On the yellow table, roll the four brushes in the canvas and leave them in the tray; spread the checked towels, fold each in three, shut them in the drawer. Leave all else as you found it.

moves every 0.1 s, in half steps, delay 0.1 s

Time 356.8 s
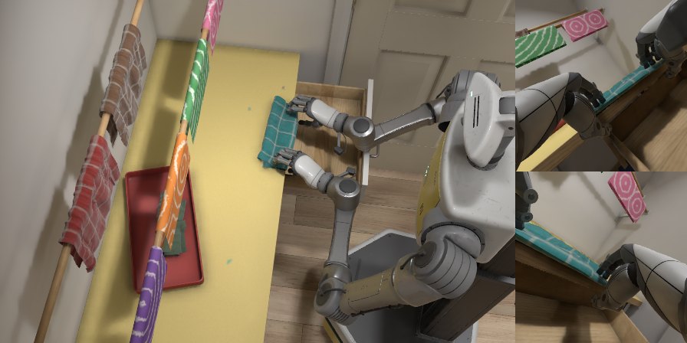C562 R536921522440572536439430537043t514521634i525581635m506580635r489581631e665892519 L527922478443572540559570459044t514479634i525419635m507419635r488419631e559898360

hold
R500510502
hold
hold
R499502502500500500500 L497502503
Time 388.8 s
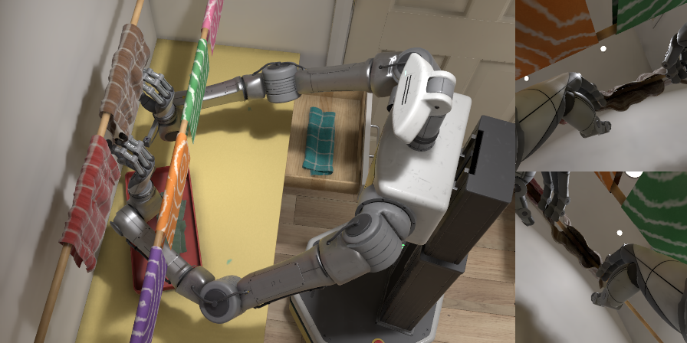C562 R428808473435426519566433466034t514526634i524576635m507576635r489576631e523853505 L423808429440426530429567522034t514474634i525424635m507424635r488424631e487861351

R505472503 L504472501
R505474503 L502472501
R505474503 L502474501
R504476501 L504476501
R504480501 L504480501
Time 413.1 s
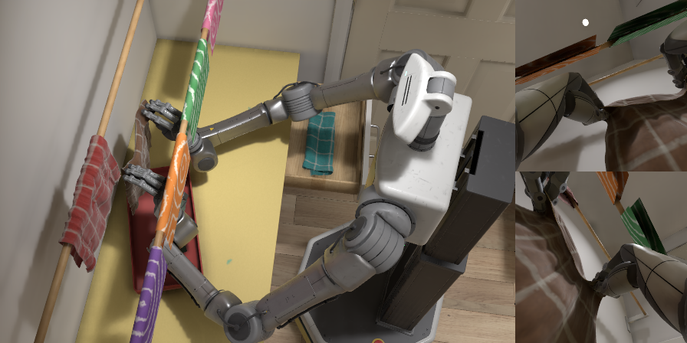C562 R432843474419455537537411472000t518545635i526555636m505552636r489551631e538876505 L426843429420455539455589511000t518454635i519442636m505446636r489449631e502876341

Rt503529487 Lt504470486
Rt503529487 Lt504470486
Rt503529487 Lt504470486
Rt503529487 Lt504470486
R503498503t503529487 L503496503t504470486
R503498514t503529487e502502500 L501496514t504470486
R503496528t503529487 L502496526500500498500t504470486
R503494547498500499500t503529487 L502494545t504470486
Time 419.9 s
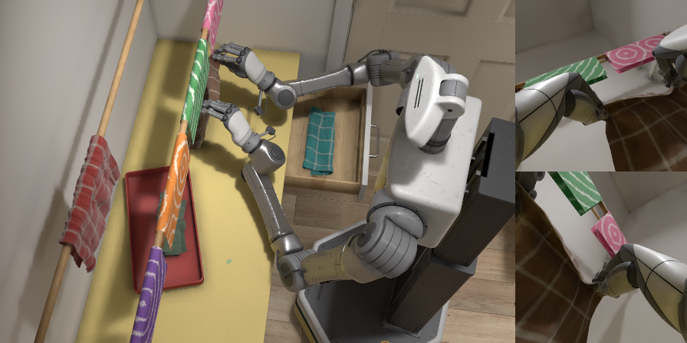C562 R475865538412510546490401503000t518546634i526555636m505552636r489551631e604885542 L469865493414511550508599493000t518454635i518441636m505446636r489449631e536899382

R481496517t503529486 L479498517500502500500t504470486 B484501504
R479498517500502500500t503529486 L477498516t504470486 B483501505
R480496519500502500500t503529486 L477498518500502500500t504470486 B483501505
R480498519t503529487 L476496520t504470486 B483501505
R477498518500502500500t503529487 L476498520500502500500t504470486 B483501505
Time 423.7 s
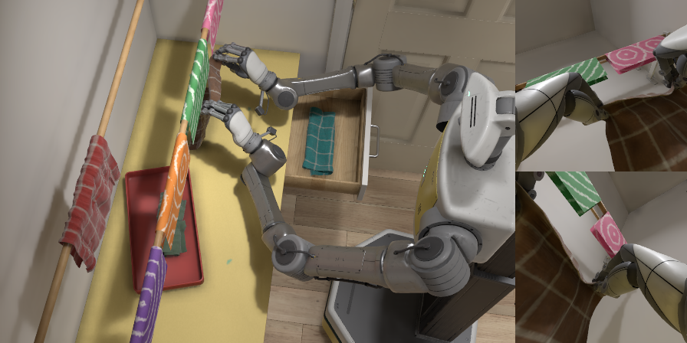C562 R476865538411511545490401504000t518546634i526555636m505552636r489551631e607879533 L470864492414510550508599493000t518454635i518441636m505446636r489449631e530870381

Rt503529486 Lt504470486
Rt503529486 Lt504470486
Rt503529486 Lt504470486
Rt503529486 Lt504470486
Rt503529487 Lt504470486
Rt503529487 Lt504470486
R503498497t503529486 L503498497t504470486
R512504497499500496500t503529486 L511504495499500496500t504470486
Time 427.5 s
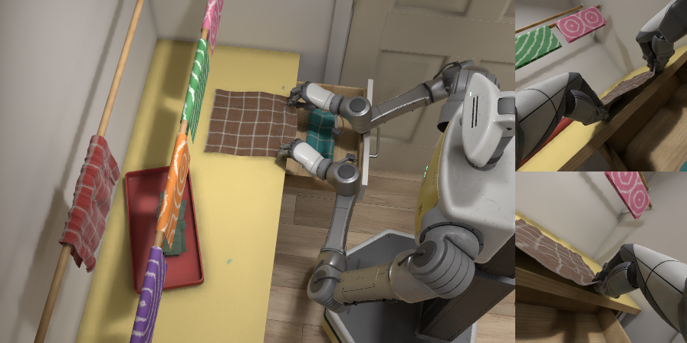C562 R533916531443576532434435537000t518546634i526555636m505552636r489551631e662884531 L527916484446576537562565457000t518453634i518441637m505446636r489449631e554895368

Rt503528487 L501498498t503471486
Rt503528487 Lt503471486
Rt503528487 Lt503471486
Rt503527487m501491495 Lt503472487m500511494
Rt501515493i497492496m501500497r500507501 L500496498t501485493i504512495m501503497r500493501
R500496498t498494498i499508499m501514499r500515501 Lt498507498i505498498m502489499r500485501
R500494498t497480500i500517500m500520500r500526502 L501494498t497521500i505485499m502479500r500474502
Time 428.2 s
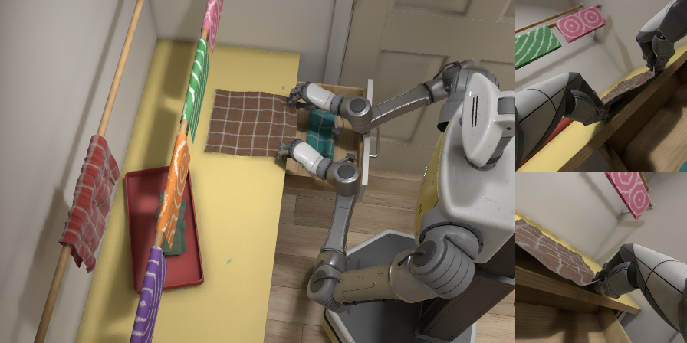C562 R533916531443576532434435537000t518547634i525556636m507554635r489555632e662884531 L527916484446576537562565457000t518452634i521440637m505446636r488445632e554895368

R502494500t496477501i499519499m500518500r500519500 L503494497t496524500i503481499m501480500r500481500
R508494498m500513500r500510499 L507496496t497518501i502485500m500486500r500491499
R514498497i500506500m500506500r500502498 L512498497t499507500i501496500m500495500r500498498
R518498496t500498500i500501500 L518498498t500501500m500499500
R521500495t500501500 L522500497t500499500
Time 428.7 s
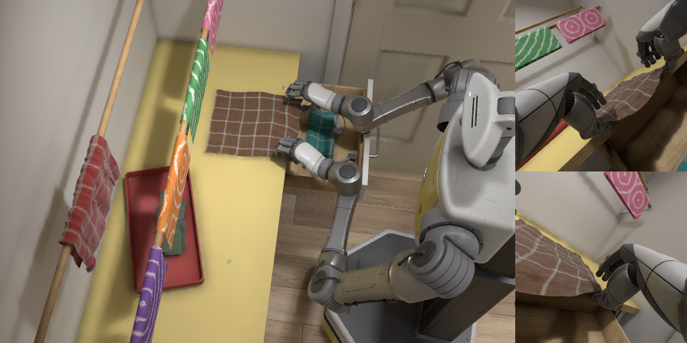C562 R535915531443576532434435537035t514525634i525576635m507576635r489576631e663883531 L528915484446576537562565457036t514476634i525423635m507424635r488424631e555895368

R523500494 L523502494
R525502494 L525502494
R526502496e520492499 L525500494
R526498496e519490502 L526498496
R523494494e517490502 L522494497
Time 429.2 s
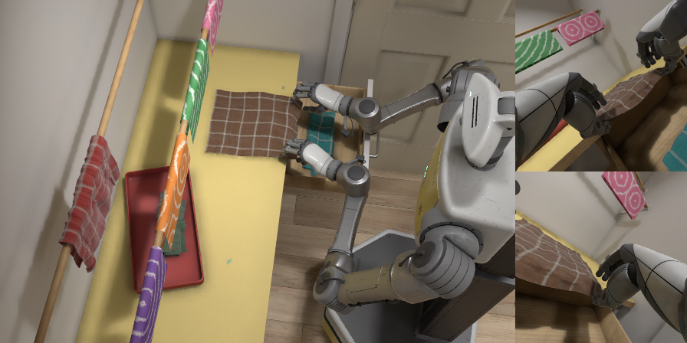C562 R541916531443576532434435537034t515526634i525576635m507576635r489576631e669882530 L535916483446576537562565457035t514475634i525424635m507424635r488424631e558897367

R519488495e515490503 L519490495
R514482497e509490504 L513484495
R507478496e504490507 L507478496
R500474498 L501474498
R496476499 L498476499
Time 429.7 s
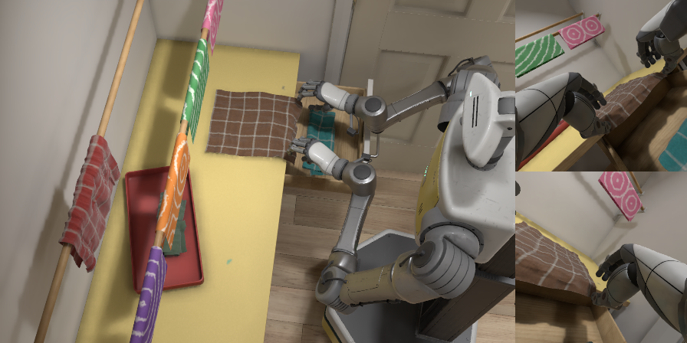C562 R544912530443576532434435537034t515526634i525576635m507576635r489576631e672879531 L538912482446576537562565457035t514475634i525424635m507424635r488424631e560898368

R498484499 L498484499
Le493496504
hold
hold
hold
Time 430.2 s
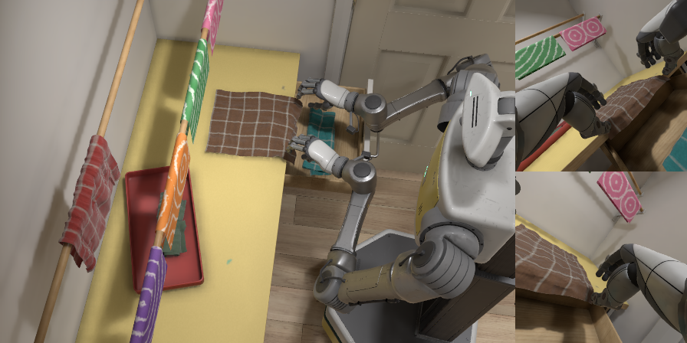C562 R544910530443576532434435537034t515526634i525576635m507576635r489576631e672878532 L538910482446576537562565457035t514475634i525424635m507424635r488424631e559897368

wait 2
R486492501497500497500 L486492503499498496500
R468486504496500491500 L469486509496498491500
R448480506492498483500e434484542 L450482514490498484500
R436480507489496478500e416474553 L438480517487496479500
R432480508488496476500e408468553 L432480518485496479500
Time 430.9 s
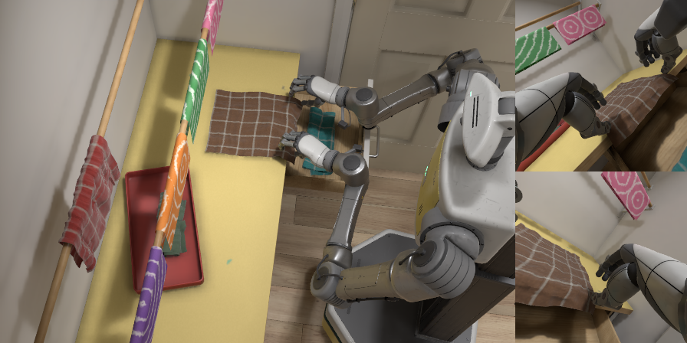C562 R536908531449581528428442539034t515526634i525576635m507576635r489576631e664877536 L530908485452582532568558455035t514475634i525424635m507424635r488424631e556896371

R432482508488496476500 L432484516485496479500
R432484508488496476500 L431486512486496477500e463466534
R432488508488496476500 L431488512486496477500e461464536
R428494509488496476500 L427494511487496479500e463462536
R426498509488494474500 L424498510487494479500e468460537
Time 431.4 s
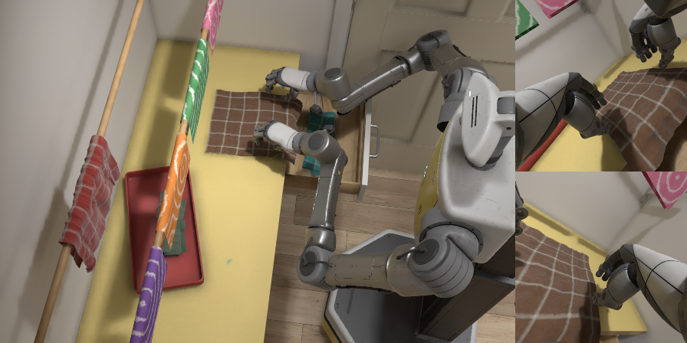C562 R518906533467593516417463541034t515526634i525576635m507576635r489576631e641870547 L512906489470593519580535451035t514475634i525424635m507424635r488424631e548888379

R422504510488494476500 L420504509487494479500e468456537
R420508509488494476500 L418508511489494478500
R422514508490494476500 L420514511488494476500
R428516509491494478500 L426518507489494478500
R442518506491494478500 L444520505489496480500
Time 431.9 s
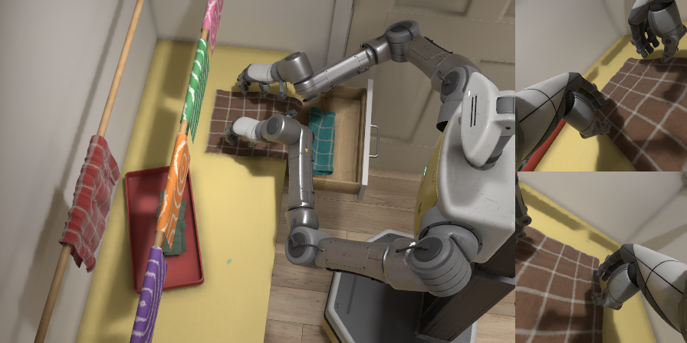C562 R498909536489599506409488539034t515526634i525576635m507576635r489576631e615862550 L492909491490599506587511453034t514475634i525424635m507424635r488424631e540877389

R458518504491494480500 L462520503490496484500e479454534
R474518502 L478520501494498491500e480464519
R488520501 L485520499e488480509
R495518497500500500500 L495520497e497496505
R500514498 L499514496
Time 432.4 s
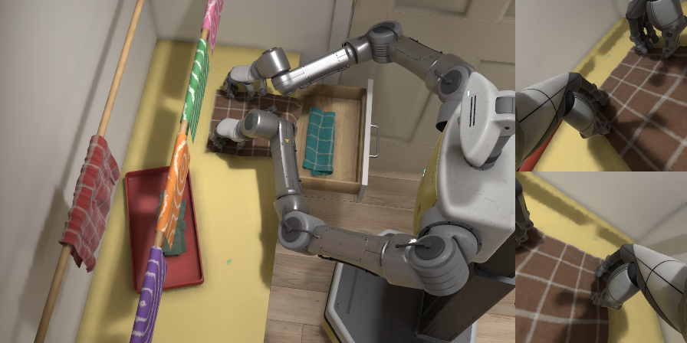C562 R490915537500600500407500536034t515526634i525576635m507576635r489576631e602859547 L484915492500600499589500454034t514475634i525424635m507424635r488424631e535868396

R501510498 L501512496
R502506500 L500506498
hold
hold
hold
R495498497 L496498499
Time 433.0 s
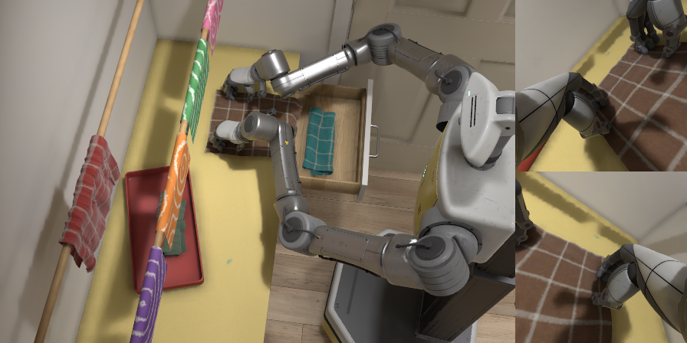C562 R490917537500600500407500536033t515526634i525576635m507576635r489576631e601861546 L484918492500600500589500454034t514475634i525425635m507424635r488424631e536868396

R487498499 L489498498e489482507
R484498500 L485498499e485476508
R484498500 L483498498e485476508
R485498499 L484498500e492482510
R486498501 L484498500
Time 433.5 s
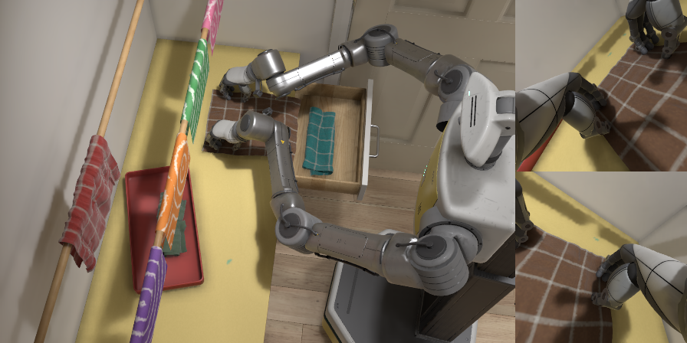C562 R486917537500600500407500536033t515526634i525575635m507575635r489576631e598860544 L481918493500600500589500454034t514475634i525425635m507424635r488424631e533865396

R486498501i501500500 L485498499
R485498499m499500501 L485498499
R491498498
Ri500501501
L501498498i499499500
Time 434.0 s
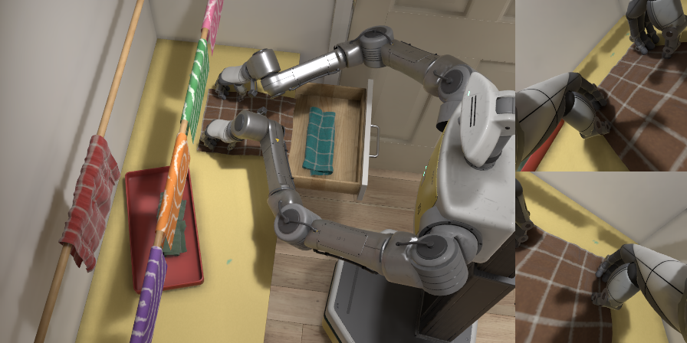C562 R483917538500600500407500536033t515526634i525575635m506574635r489576631e595860543 L477918493500600500589500454034t514475634i525425635m507424635r488424631e533862398

Ri499500500m500502500
Rt500498500i499502499m501504500r500501500 Lt500502500i499496500m500498500r500498500
R500496500t499497500i500504499m501506500r500503500 L501494498i500495500m500497500r500497500
R501490498i500504500 L501488498t500502500
R501480498500500502500i500502500m500504500 L503480497i501498500
R507468496501500506500m500500501 L507470496503500503500i501501500
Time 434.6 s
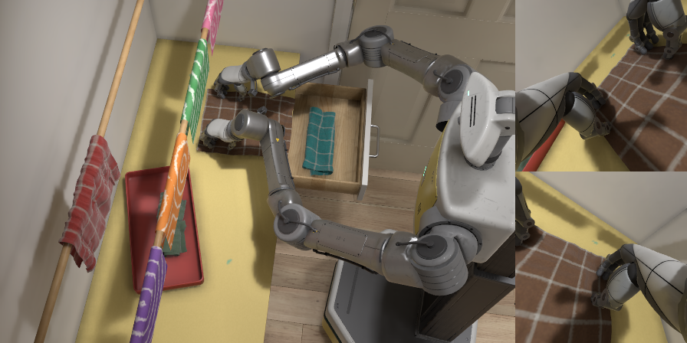C562 R483916538500600500407500536040t514523634i525579635m507580635r489579631e595860543 L477916493500600500589500454040t514477634i524420635m507422635r488421631e532862398

R523458494504502509500i500499500m500498500 L523460492504500507500
R539452493505504513500e543494525 L539454491507502513500
R553464491508504517500 L553462491510504516500
R563478489509504520500 L561476489511504520500
R573490489510504524500 L571488487512504524500e515540461
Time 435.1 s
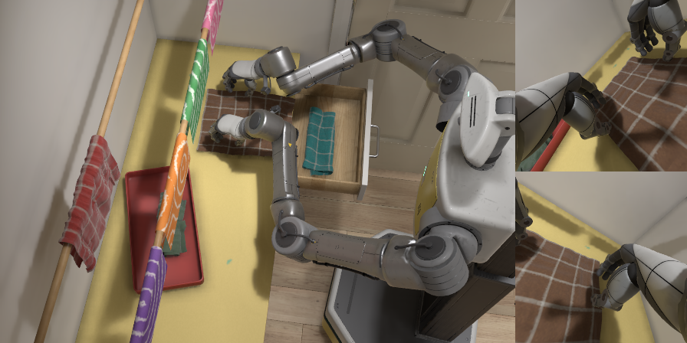C562 R491907537489599505408488538039t514523634i525578635m507579635r489579631e604859548 L485907492490599506587512453039t514477634i525421635m507421635r488421631e531866391

R580494489512506526500 L581492487514504525500e519542460
R587496487512506526500 L589496485514506523500
R591498484512506526500 L591498484514506523500
R591500484512504526500 L589500485514504523500
R589504485512504524500e602534478 L589502487514504523500e532538478
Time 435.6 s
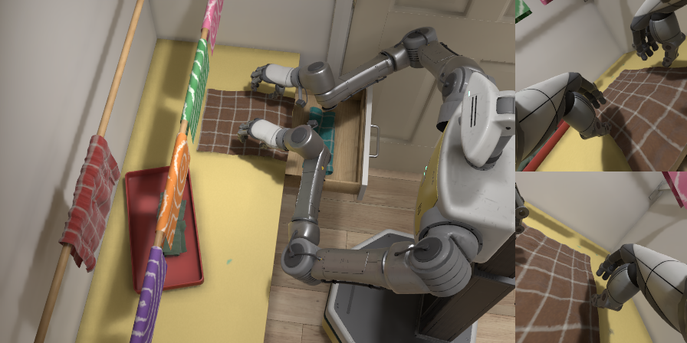C562 R512905535467593516416463540039t514523634i525578635m507579635r489579631e630868549 L505905489468593519580537453039t514477634i525421635m507421635r488421631e537878380

R585510486511506522500e598530472 L585510486513504521500e530534478
R583516486509506520500 L583516484513506520500e532532480
R583522486509506519500 L580524483510506518500e534534480
R581528485510504516500 L578528483510506516500e535530481
R567528486510504514500 L565528487509504512500e530524487
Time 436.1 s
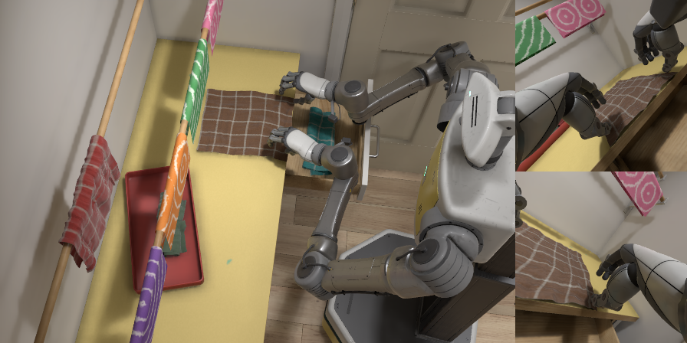C562 R533908532451583526427445540039t514523634i525578635m507579635r489579631e656875541 L526908486453583530570556455039t514477634i525421635m507421635r488421631e546887374

R549522490507504511500 L547522489506504509500e520516491
R525514494 L525514492503502505500
R509506496500500502500
hold
hold
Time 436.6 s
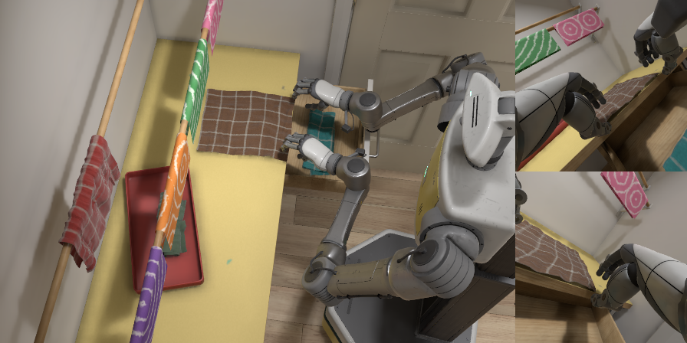C562 R541912531446579530431439539039t514523634i525578635m507579635r489579631e668879534 L534912485449579535565562456039t514477634i525421635m507421635r488421631e550892372

hold
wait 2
R496504499 L497504495
R491510496 L490510492
R486516493 L485518489
R484520492 L483520490
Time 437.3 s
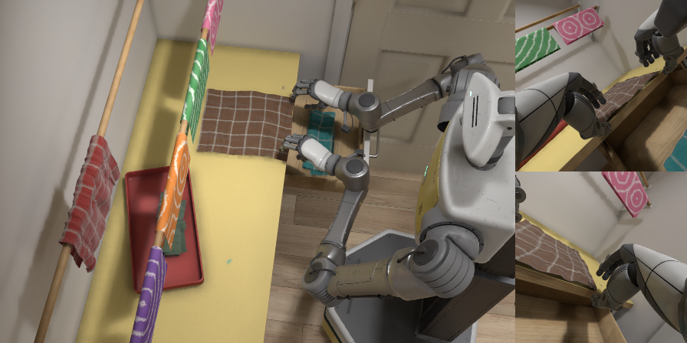C562 R540913531446579530431439539039t514523634i525578635m507579635r489579631e667880533 L533913484449579535565562456039t514477634i525421635m507421635r488421631e550892371

R484522494 L483522490
R486522495 L486522491
R489518496 L490520494
R491516496 L493516496
R496514499 L493514498e494496501
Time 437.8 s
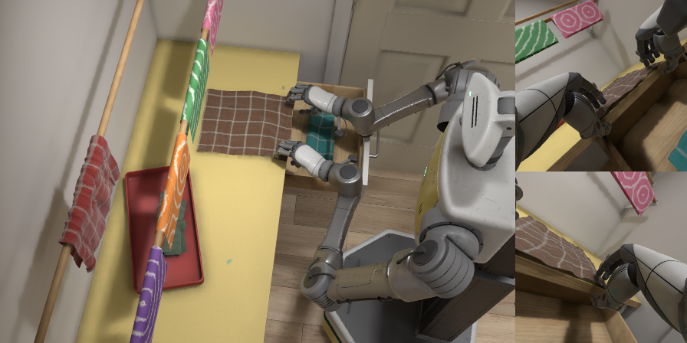C562 R536919529446579530431439539039t514523634i525578635m507579635r489579631e664884530 L529919482449579535565562456039t514477634i525421635m507421635r488421631e550892368

R498512499 L496512499
R498508499 L498508499
R500504498 L500506498
hold
R501500498 L501500498
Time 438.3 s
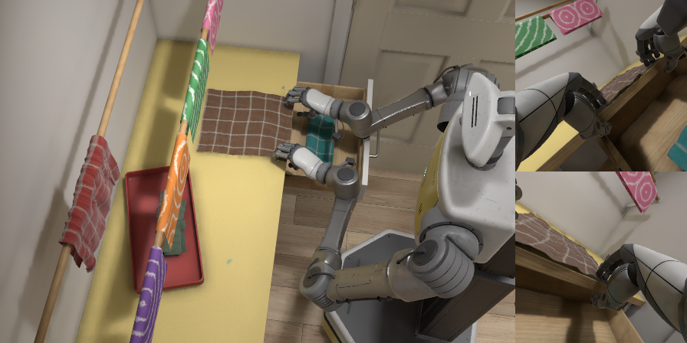C562 R535922530446579530431438538039t514523634i525578635m507579635r489579631e663885528 L528922482449579535565562456040t514477634i525421635m507421635r488421631e549892368

hold
hold
R504498499t500501500i500499500m500498500r500499500 L504498499t500499500i500502500m500502500r500501500
R508496500t501504500i500496500m500495500r500495500 L508496500t501496500i500505500m500505500r500505500
R510494500 L512494499
R510494500t501504500i500496500m500494499r500495500 L512494499t501496500i500505500m500506500r500505500
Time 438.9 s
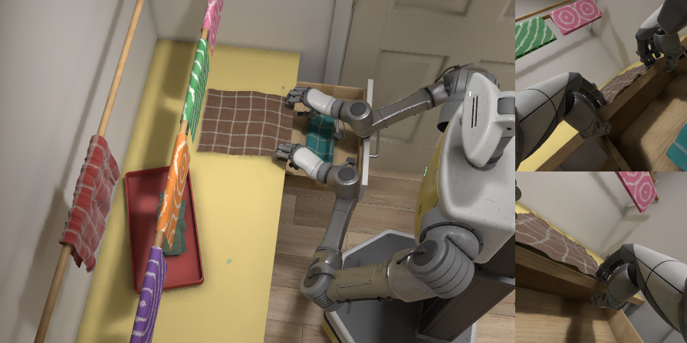C562 R535922530446579530431439538036t514525634i525576635m507578636r489577631e663885528 L529922482449579535565562456036t514475634i525424635m507422636r488423631e550892368

R510494498t501503500i500496500m500494499r500495500 L512494499t500497501i500505500m500506500r500505500
R510494498t500503500i500496500m500494499r500495500e504492507 L510494500t500497501i500505500m500506500r500505500
R510494500t500503500i500496500m500495500r500495500 L510496500t501496500i500506500m500506499r500505500
R510494500t500503500i500496500m500495500r500495500 L510496500t501494500i500506500m500506500r500505500
R510494500t501503500i500496500m500495500r500495500 L512494499t501494500i499506500m500506500r500505500
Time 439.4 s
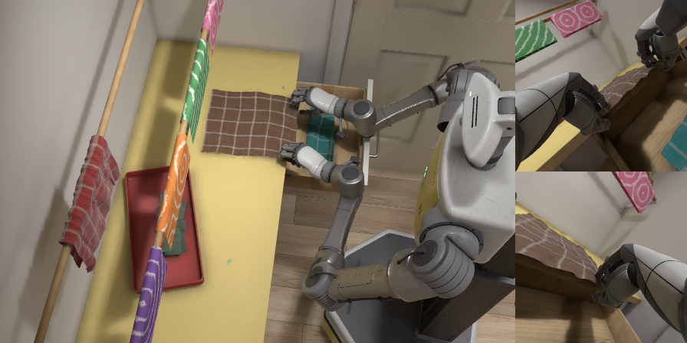C562 R538921530446579530431439539024t515529634i525570635m507571635r489569631e665884530 L531921483449579535565562456023t515469634i525431636m507429636r488431631e551893369

R508494498t501504500i500496500m500495500r500495500 L510494500i499507500m500506500r500505500
R504494499i500496500m500495500r500495500 Lt501495500i500507500m500507499r500505500
R498494500t501504500i500496500m500495500r500495500 L500496500t501495500i500507500m500507499r500505500
R496494501t501504500i500496500m500495500r500495500 L498494500t501495500i500507500m500507499r500505500
R496494501i500495500m500495500r500495500 L497494503t501495500i500507499m500502499r500505500
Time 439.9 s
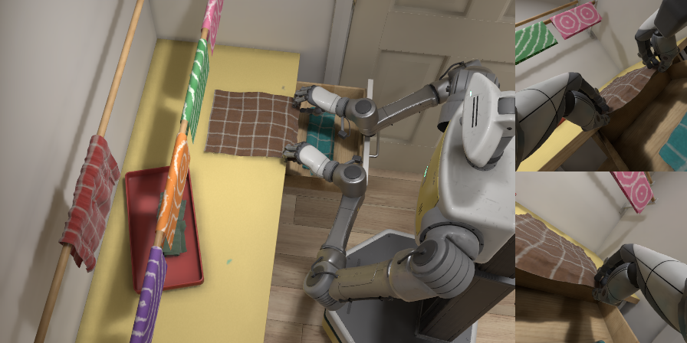C562 R539920530446579530431439539012t516535634i525564635m507563635r489561631e666883530 L532920483449579535565562456007t517461635i525441636m507436636r488439631e552893369

R498492500t501504500i500495500m500495500r500495500 Lt501495500i500507499r500505500
Rt501504500i500495500m500495500r500495500 L500494500t501495500i500505499r500505500
Ri500495500m500495500r500495500 Lt501494500r500505500
Rt501504500i500495500m500495500r500496500 L500496498t501492500r500504500
Ri500494500m500495500r500497500 Lt501490497i498506498m500503499
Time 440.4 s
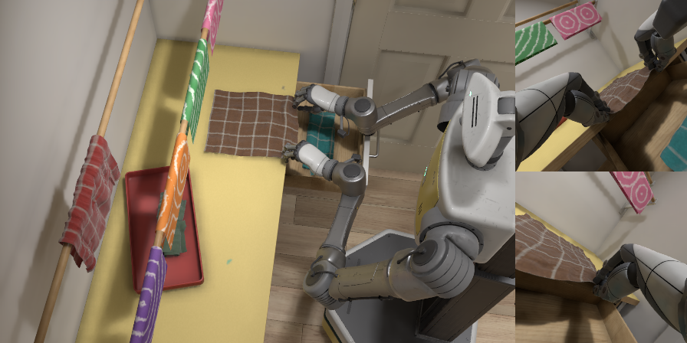C562 R538919531446579530431439539000t517540634i525557636m507555636r489553632e666883530 L532919484449579535565562456001t517458636i526445636m507437636r488447631e551893370

Rt501504501i500494499 Lt503479492i496512495m499507498
R500498498t501505500 Lt504469486i495518492m499510496r500501500
Rt501507500 Lt504466484i494519491
Rt502509499 Lt504468485
Rt501509497i499497499m499498499 L501498498t503472488i497519492m500503499
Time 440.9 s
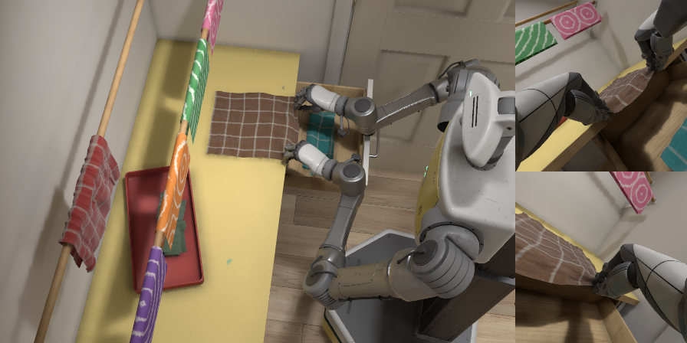C562 R538919531446579530431439539000t517541636i526553635m507552636r489551631e666883530 L532919484449579535565562456000t518454635i526444636m506443633r488449632e551893370

Rt502520493i497491497m499494497 Lt503474489
Rt504530487i495485493m499491495 Lt503473488
Rt504532485i495484492 Lt503472487i494518492m500504498
Rt504530486m499491495 Lt503474488i494517492
Rt503529486i493485493 Lt502480492i495514494m500502499r500502499
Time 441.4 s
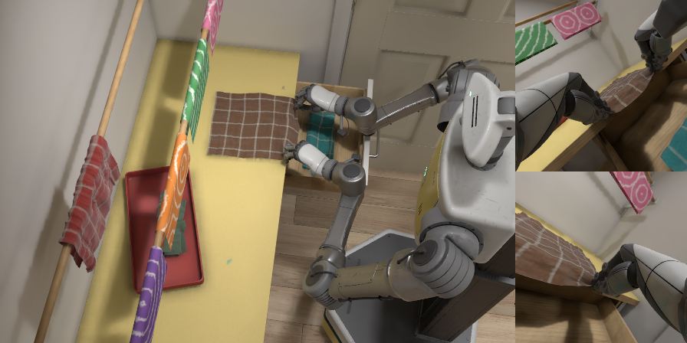C562 R538919531446579530431439539000t518547634i527552635m507551636r489551631e666883530 L532919484449579535565562456000t518453635i527445636m506443634r488449632e551893370

Rt503528486i494483492 Lt502482493i494512495
Rt503527487 Lt502483494i493510496m500502500
Rt503526488i492484493 Lt501490496i497510496m500501500r500501500
Rt503525488i493482492 Lt501492498i498509497m500499501
Rt503525488 Lt501492497
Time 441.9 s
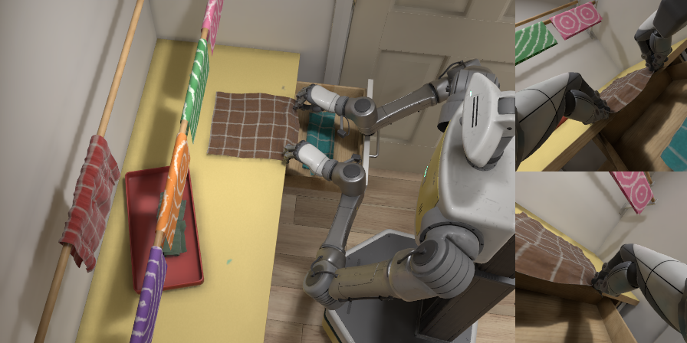C562 R538919531446579530431439539000t518550634i528554636m506547634r489551631e666882530 L532919484449579535565562456000t518453635i527444636m506442634r488450631e551893370

Rt503525487 Lt501492497
Rt503525487 Lt501491497
R501498498t502522489i494486493m500498498r500502500 Lt501491497
R503498497t499503497i497501499m501513502r500509501 Lt501491497
R505500497t496478501i502519501m501532505r500530502 Lt501491497
R503502495t495473501i503528499m501538504r500530500 Lt501491497
R501502496t495471501i501528498m500524500 Lt501491497
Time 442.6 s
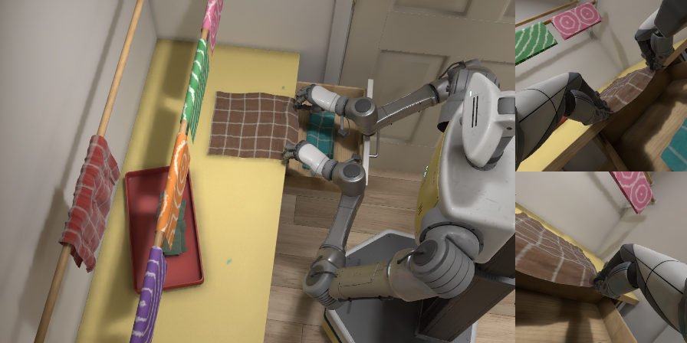C562 R539919530446579530431439539000t518546633i524559636m506559635r489562633e666882530 L532919484449579535565562456000t518454635i527445636m506441635r488450631e551893370

R499502496i499516498m500510497r500509498 Lt501491497
R501502496i500505500 Lt501491497
R501502496i500500501m500502500 Lt501491497
R501504496 Lt501491497
R501504496i500499500 Lt501491497
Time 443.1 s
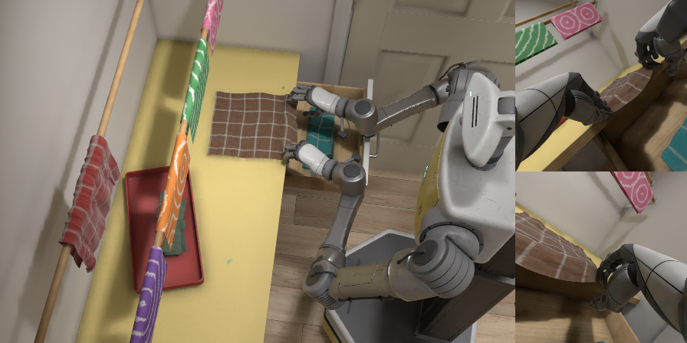C562 R539920530446579530431439539051t513517634i525586635m507584635r489585631e666883529 L532919484449579534565562456000t518454635i527445636m506441635r488450631e551893370

R501502496 Lt501491497
R503502495 Lt501491497
R505502495 Lt501491497
R507502494 Lt501491497
R507502494 Lt501491497
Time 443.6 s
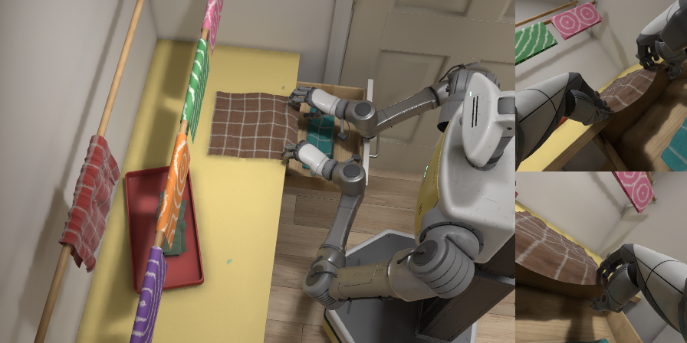C562 R539921529446579530431439539051t513517634i525585635m507585636r489585631e666884528 L532919484449579534565562456000t518454635i527445636m506441635r488450631e551893370

R507502494 Lt501491497
R505502497 Lt501491497
Lt501491497
Lt501491497
Lt501491497
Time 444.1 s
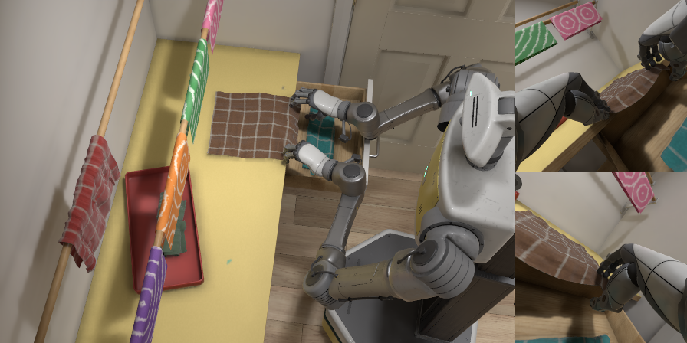C562 R540922528446579530431439539051t513517634i525585635m507585636r489585631e668884528 L532919484449579534565562456000t518454635i527445636m506441635r488450631e551893370

Lt501491497
Lt501491497
Lt501491497
Lt501491497
Lt501491497
R498498499 Lt501491497
R492498502 Lt501491497
R488498503 Lt501491497
R484498502e481502507 Lt501491497r500500499
R480498501e477502508 Lt501491497
R480498501 Lt501491497
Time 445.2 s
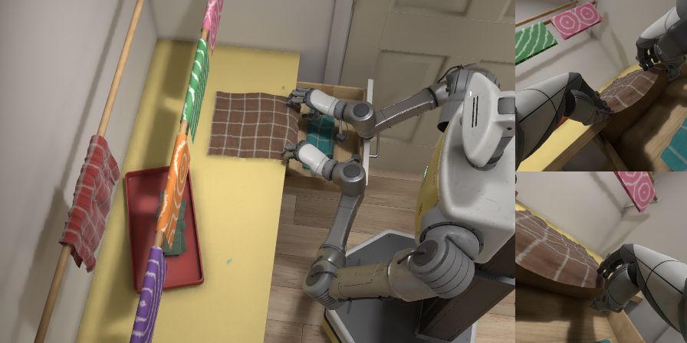C562 R537922529446579530431439539051t513517634i525585635m507585636r489585631e665885528 L532919484449579534565562456000t518454635i527445636m506441635r488450631e551893370

R480498501 Lt501491497
R480498501 Lt501491497r500499500
R484498502 Lt501491497
R492496500 Lt501490497i497509497
Lt501489496m500501499
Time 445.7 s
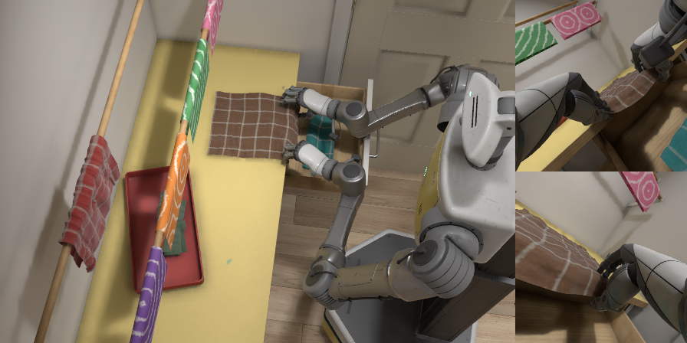C562 R532923530446579530431439539051t513517634i525585635m507585636r489585631e660886529 L532919484449579535565562456000t518454635i527445636m506441635r488449630e551893370

Lt501487496i497510496
Lt501486495m500502499
Rt501503500i500497500m500496500r500497500 Lt502485495i496511496
R504496499t501505500i500495500m500495500r500495500 Lt502485494i495512495
R506494501i500495500m500495500r500495500 Lt502484494i495513495m500503499
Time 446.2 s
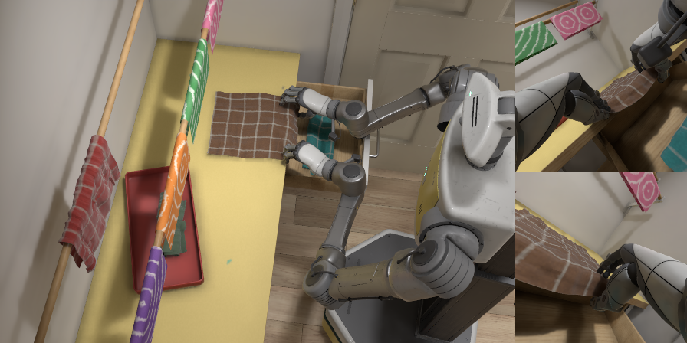C562 R532922530446579530431439539048t513518634i525583635m507583636r489583631e660886529 L532919484449579535565562456000t518454635i527444636m506441635r488449631e551893370

R508494500t501504500i500495500m500494500r500495500 Lt502482493i495513495r500501500
R506494499t501504500i500495500m500494500r500495500 Lt502481493i495514495
R506494499i500495500m500494500r500495500 Lt502480492i495515494m500503498
R506494501t501504500i500495500m500494499r500495500 Lt502479491r500501500
R506494501t501504500i500495500m500494499r500495500 Lt502478491i495516493m500504498
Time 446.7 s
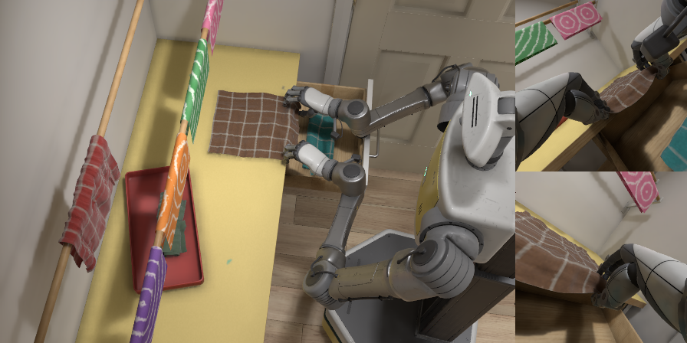C562 R533921530446579530431439539035t514524634i525575635m507576636r489575631e661885529 L532919484449579535565562456000t518453635i526444636m506442634r488450631e551893370

R506494499t501504500i500495500m500494499r500495500 Lt502483493i496513495m500502499
R506494499t501504500i500495500m500495500r500495500 Lt501489496i498510496m500501500
R506494499t501504500i500495500m500495500r500495500 Lt501491497i499510496m500499500
R506494499t501504500i500495500m500495500r500495500 Lt501491497i498509497
R506494501t501504500i500495500m500495500r500495500 Lt501491497
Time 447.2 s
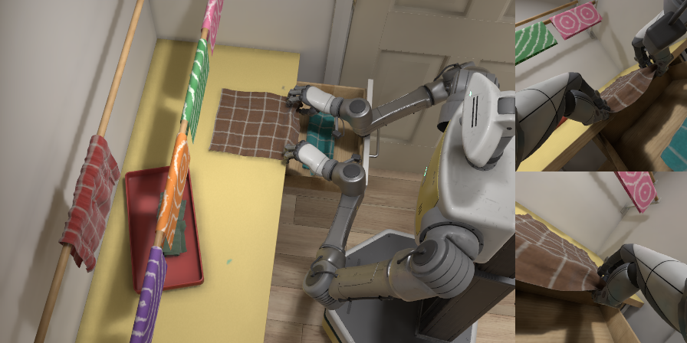C562 R535920531446579530431439539021t515530634i525567635m507568635r489567631e663884530 L532919484449579535565562456000t518454635i527443636m506442634r488450631e551893370

R506494501t501504500i500495500m500495500r500495500 Lt501491497
R506494501t501504500i500495500m500494500r500495500 Lt501490497m500501500
R506494499t501504501i500494500m500494500r500495500 Lt501490497
R506494499t501504500i500494499m500494499r500495500 Lt501490497
R506494499t501505500i500494500m500493499r500495500 Lt501490497
